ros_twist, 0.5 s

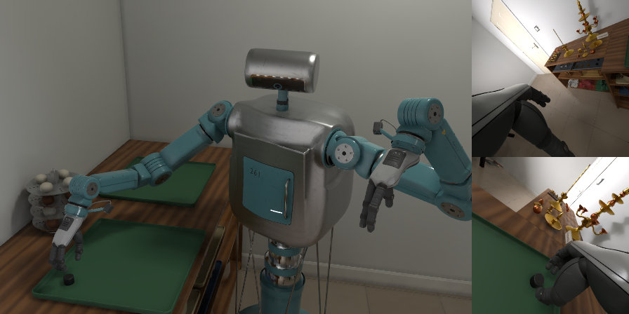R 661 -317 70, -1 0 -100, 97 26 -1, 39, tips 15 20 124, 21 74 125, 4 74 125. L 358 440 402, 0 0 -100, -100 0 0, 96, tips 15 12 123, 21 -106 124, 4 -106 125. Base. Camera 1150 709 841, -71 -59 -38, -65 76 2

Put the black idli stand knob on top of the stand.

right_twist: {linear: {x: 0.019, y: 0.004, z: -0.042}, angular: {x: 0.00, y: 0.00, z: 0.00}}
right_gripper: {position: 0.040}
right_thumb: {thumb_x: 0.000, thumb_y: 0.000, thumb_z: 0.000}
right_index: {index_x: 0.000, index_y: 0.000, index_z: 0.000}
right_middle: {middle_x: 0.000, middle_y: 0.000, middle_z: 0.000}
left_twist: {linear: {x: 0.000, y: 0.000, z: 0.000}, angular: {x: 0.00, y: 0.00, z: 0.00}}
left_gripper: {position: 0.096}
left_thumb: {thumb_x: 0.000, thumb_y: 0.000, thumb_z: 0.000}
left_index: {index_x: 0.000, index_y: 0.000, index_z: 0.000}
left_middle: {middle_x: 0.000, middle_y: 0.000, middle_z: 0.000}
cmd_vel: {linear: {x: 0.000, y: 0.000}, angular: {z: 0.000}}
